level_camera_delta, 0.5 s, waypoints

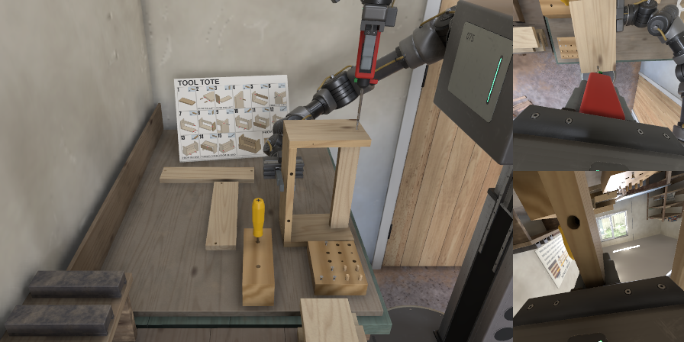R 85 564 882, 6 0 -100, 100 0 6, 18. L 246 241 895, -1 100 0, 25 0 97, 42. Base. Camera 741, 0 51 86, 100 -1 0

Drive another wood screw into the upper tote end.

R500500500500500500482 L500514500500500500490 B500500500
